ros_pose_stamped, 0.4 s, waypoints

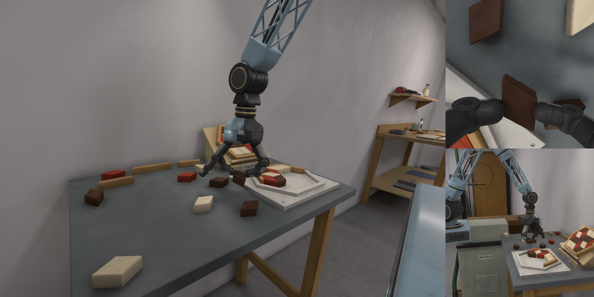R 555 -118 69, 1 0 -100, 85 53 0, 30, tips 0 -28 158, 30 108 170, 0 25 160, -30 106 171. Base. Camera 183 343 295, 68 -69 -24, -70 -71 7
pose: {position: {x: 0.5546, y: -0.1177, z: 0.0692}, orientation: {x: 0.484, y: 0.875, z: 0.000, w: 0.004}}
gripper: {position: 0.0304}
thumb: {thumb_x: 0.0000, thumb_y: -0.0285, thumb_z: 0.1580}
index: {index_x: 0.0303, index_y: 0.1083, index_z: 0.1701}
middle: {middle_x: 0.0000, middle_y: 0.0252, middle_z: 0.1601}
ring: {ring_x: -0.0303, ring_y: 0.1061, ring_z: 0.1710}
base: {forward: 0.0000, left: 0.0000, turn_left: 0.000}

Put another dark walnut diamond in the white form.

pose: {position: {x: 0.5397, y: -0.2280, z: 0.0788}, orientation: {x: 0.630, y: 0.777, z: 0.000, w: 0.005}}
gripper: {position: 0.0151}
thumb: {thumb_x: 0.0000, thumb_y: -0.0244, thumb_z: 0.1563}
index: {index_x: 0.0303, index_y: 0.1092, index_z: 0.1697}
middle: {middle_x: 0.0000, middle_y: 0.0192, middle_z: 0.1573}
ring: {ring_x: -0.0303, ring_y: 0.1005, ring_z: 0.1740}
